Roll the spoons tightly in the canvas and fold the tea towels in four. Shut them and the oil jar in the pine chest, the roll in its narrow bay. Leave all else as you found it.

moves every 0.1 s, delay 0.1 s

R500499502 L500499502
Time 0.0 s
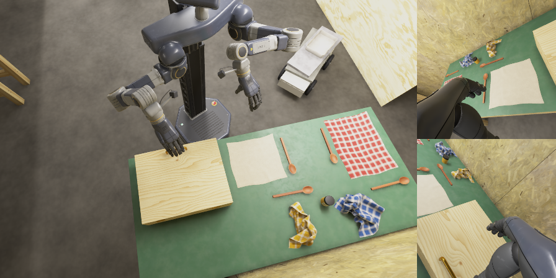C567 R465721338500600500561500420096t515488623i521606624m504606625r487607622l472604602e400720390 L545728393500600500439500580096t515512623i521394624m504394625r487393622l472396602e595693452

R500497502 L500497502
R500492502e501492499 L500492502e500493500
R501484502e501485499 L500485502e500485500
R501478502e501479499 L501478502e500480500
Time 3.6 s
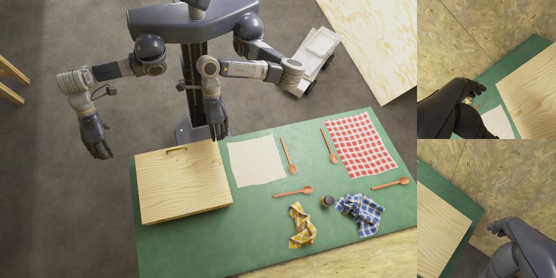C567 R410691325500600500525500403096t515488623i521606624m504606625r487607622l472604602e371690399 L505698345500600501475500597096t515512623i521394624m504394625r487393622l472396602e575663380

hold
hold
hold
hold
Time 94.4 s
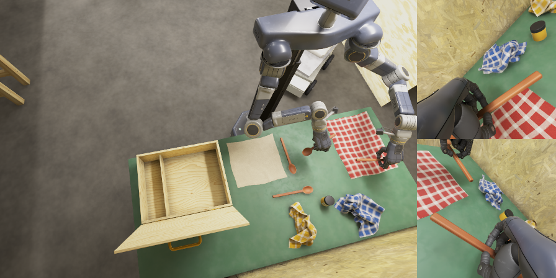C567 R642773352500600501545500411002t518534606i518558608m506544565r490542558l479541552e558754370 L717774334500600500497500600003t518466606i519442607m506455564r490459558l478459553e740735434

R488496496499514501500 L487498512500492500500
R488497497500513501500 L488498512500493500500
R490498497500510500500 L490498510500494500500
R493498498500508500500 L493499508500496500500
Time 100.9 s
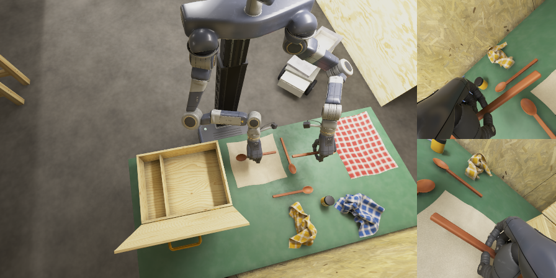C567 R563788342500600500515500401002t518534606i518558608m506544565r490542558l479541552e481747380 L631758337500600500486500599003t518467607i518442607m506455564r490458557l478459553e662722432

R501520500
R500520501
R499520501e500502503
R499516501
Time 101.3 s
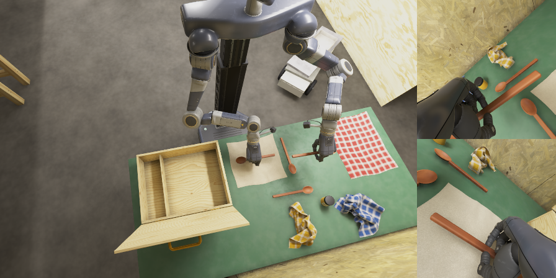C567 R564796342500600500515500401002t518534606i518558608m506544565r490542558l479541552e482748382 L631758337500600500486500599003t518467607i518442607m506455564r490458557l478459553e662722432

R499511500
R499506501
hold
R499499501 Lt500497498
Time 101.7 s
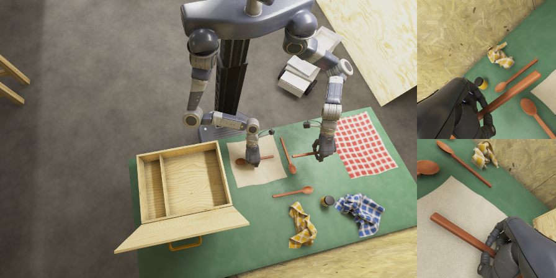C567 R564802342500600500515500401002t518534606i518558608m506544565r490542558l479541552e482749383 L631758337500600500486500599003t518467607i518442607m506455564r490458557l478459553e662722432

hold
Rt500501500
Ri500499499
Rt500499500i500501500
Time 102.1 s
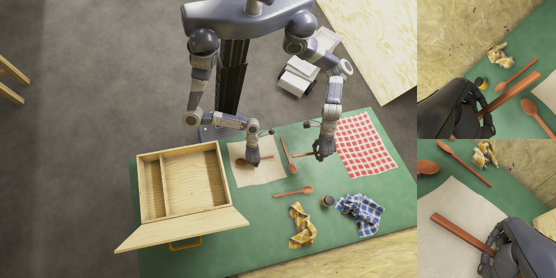C567 R564802342500600500515500401002t518534606i518558608m506544565r490542558l479541552e482749383 L631758337500600500486500599003t518466606i518442607m506455564r490458557l478459553e662722432

Rt500498500i500502500
Rt500496500i500503500
Rt500495500i499504500
Ri499506500m500499504r500498503l500498502
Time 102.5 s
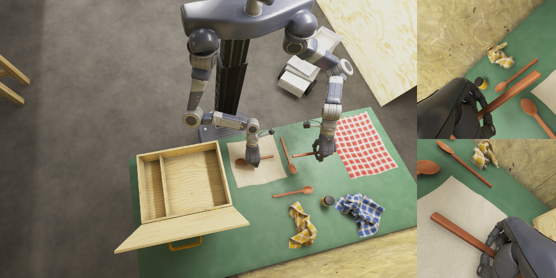C567 R564802342500600500515500401007t518531606i518561608m506544565r490542558l479541552e482749383 L631758337500600500486500599003t518466606i518442607m506455564r490458557l478459553e662722432

Rm500500506r501497504l500498503
Rm500500506r500499506l500499502
Rm500500506l500500502
Rr500501503
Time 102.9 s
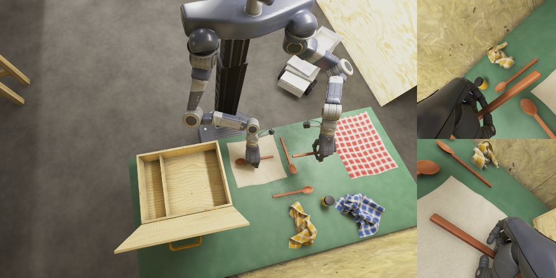C567 R564802342500600500515500401012t518528606i517566608m506544571r490540563l478540555e482749383 L631758337500600500486500599003t518466606i518442607m506455564r490458557l478459553e662722432

Rr500500502l500500502
Rr500500502
Rl501500502
hold
Rl500500502
Rl500500501
R499498501
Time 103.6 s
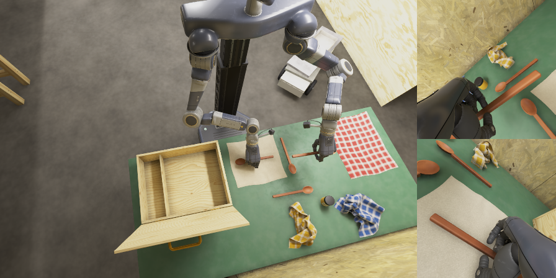C567 R564802342500600500515500401012t518528606i517566608m506543574r490540566l478540559e482749383 L631758337500600500486500599003t518466606i518442607m506455564r490458557l478459553e662722432

R499493501l501499501
R498486500
R495477500
R493471501e495494493
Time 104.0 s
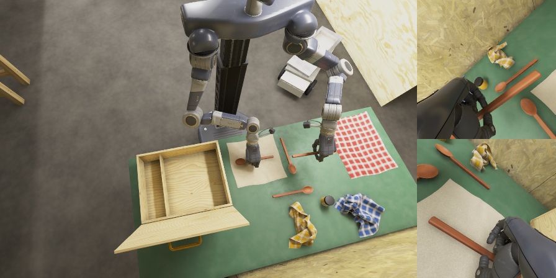C567 R564798342500600500515500401012t518528606i517566608m506543574r490540566l479539560e481749382 L631758337500600500486500599003t518466606i518442607m506455564r490458557l478459553e662722432

R490470501
R487471501
R484471501
R482472502
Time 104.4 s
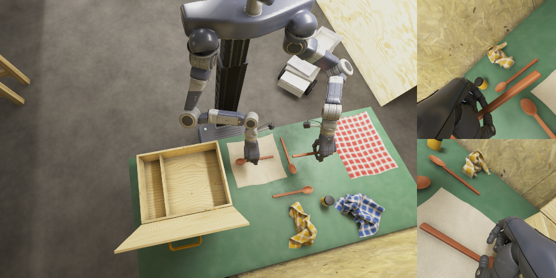C567 R558783342500600500515500401012t518528606i517566608m506543574r490540566l479539560e477746381 L631758337500600500486500599003t518466606i518442607m506455564r490458557l478459553e662722432

R481472502e488494497
R481472502e488493496
R481473501e489493497
R481474501e489494498
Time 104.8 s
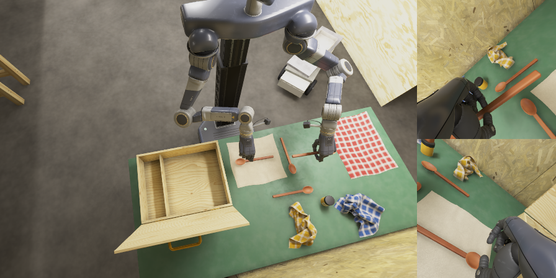C567 R550771342500600500515500401012t518528606i517566608m506543574r490540566l479539560e471744380 L631758337500600500486500599003t518466606i518442607m506455564r490458557l478459553e662722432

R480474502e489494498
R479475503e487494500
R477477503500495500500e481492503
R475479504500490500500 Lt499498499
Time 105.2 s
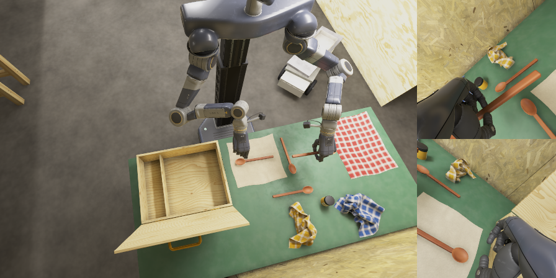C567 R542762343500600500516499401012t518528606i517566608m506543574r490540566l479539560e467742380 L631758336500600500486500599003t518466606i518442607m506455564r490458557l478459553e662722432

R473480504500487500500
R473481505500487500500
R473481505500487500500
R473482505501487500500
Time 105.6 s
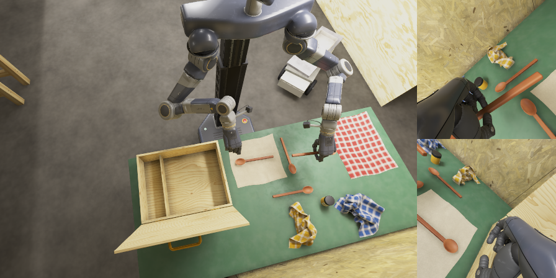C567 R531753344500600499534499406012t518528606i517566608m506543574r490540566l479539560e455738386 L631758337500600500486500599003t517466606i518442608m506455564r490458557l478459553e662722432

R472482505501487500500
R473482504500488500500
R478485504500490500500
R485490503500493500500e487491511
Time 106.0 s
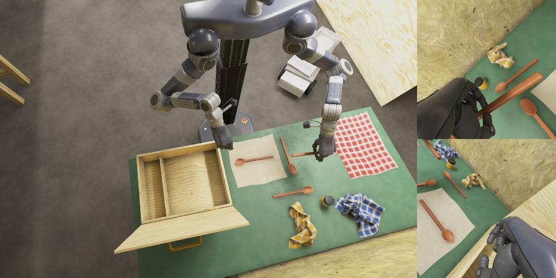C567 R519745346500600500551500414012t518528606i517566608m506543574r490540566l479539560e444734394 L631758337500600500486500599003t517466606i518442608m506455564r490458557l478459553e662722432

R492495502500496500500
hold
hold
hold
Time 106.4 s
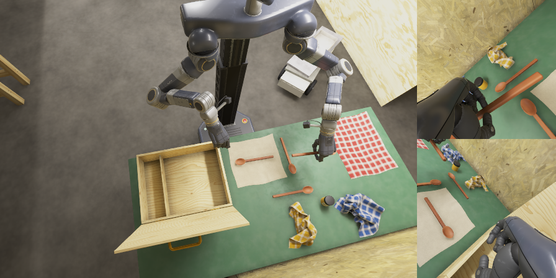C567 R516744346501600500555500417012t518528606i517566608m506543574r490540566l479539560e441732398 L631758336500600500486500599003t517466606i518442608m506455564r490458557l478459553e662722432

hold
hold
R500500502
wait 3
L493501503
L485503504
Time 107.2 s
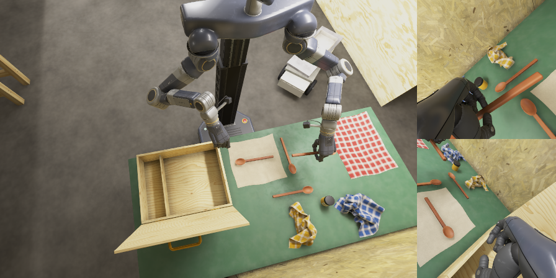C567 R517744346500600500555500417012t518528606i517566608m506543574r490540566l479539560e441732398 L631758337500600500486500599003t517466606i518442608m506455564r490458557l478459553e662723432

L476506506
L470507508500499500500
L467508509
L468508508
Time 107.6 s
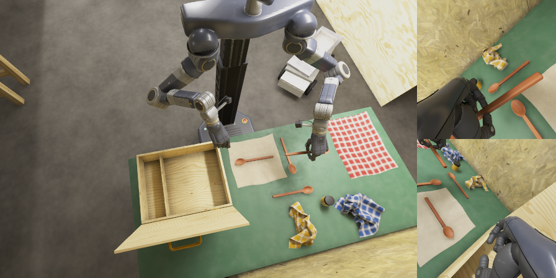C567 R517744346500600500555500417012t518528606i517566608m506543574r490540566l479539560e441732398 L620761339500600500485500599003t517466606i518442608m506455564r490458557l478459553e658727429

L468508508e492507488
L468508508e491507487
L468508508500499500500e489509487
L467508509e487509487
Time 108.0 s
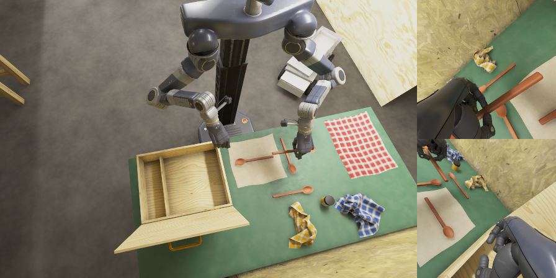C567 R517744346500600500555500417012t518528606i517566608m506543574r490540566l479539560e441732398 L608765342500600500485500599003t517466606i518442608m506455564r490458557l478459553e655730426

L467509509e486509487
L468509508e485509486
L470510508500499500500e485510486
L471512507e484510488
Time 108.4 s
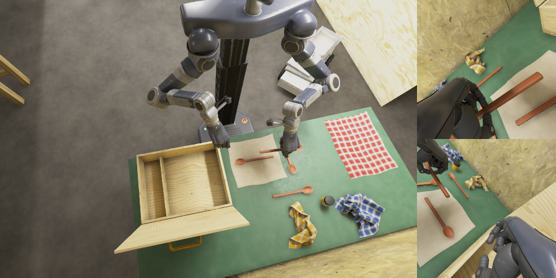C567 R517744346500600500555500417012t518528606i517566608m506543574r490540566l479539560e441732398 L592769345500600500484500599003t517466606i518442608m506455564r490458557l478459553e648735419

L473515506e484510491
L476519506e485509493
L478523506e486510496
L480525505e486510498
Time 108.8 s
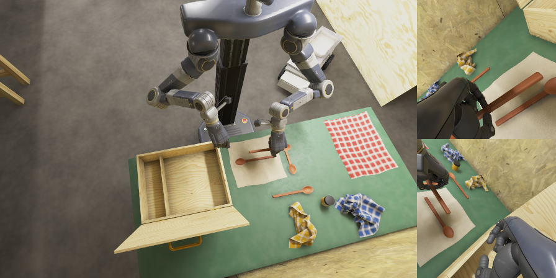C567 R516744346500600500555500417012t518528606i517566608m506543574r490540566l479539560e441732398 L580777347500600500483500599003t517466606i518442608m506455564r490458557l478459553e641739415

L481526504e486510499
L481526504e487509499
L485522504e489507499
L490515503
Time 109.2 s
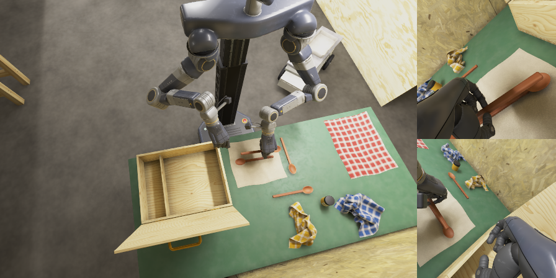C567 R516744346500600500555500417012t518528606i517566608m506543574r490540566l479539560e441732398 L573787349500600501483499599003t517466606i518442608m506455564r490458557l478459553e636742415

L495508502
hold
hold
hold
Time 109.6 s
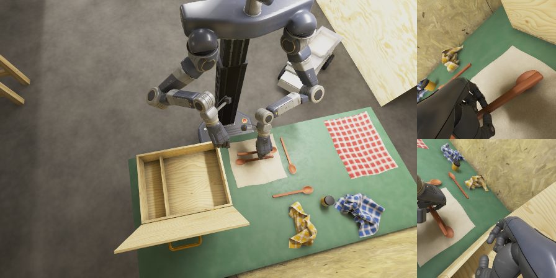C567 R516744346500600500555500417012t518528606i517566608m506543574r490540566l479539560e441732398 L570791349500600500483500599003t517466606i518442608m506455564r490458557l478459553e634744415

hold
L501499501
L502499500
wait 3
L500502501
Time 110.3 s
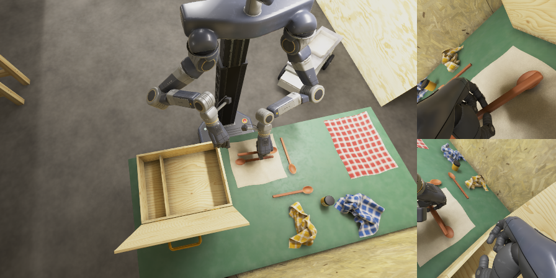C567 R516744346500600500555500417012t518528606i517566608m506543574r490540566l479539560e441732398 L570791349500600500483500599003t517466606i518442608m506455564r490458557l478459553e634744415

L500505502
L500508502
L500509501499499500500
L500510501
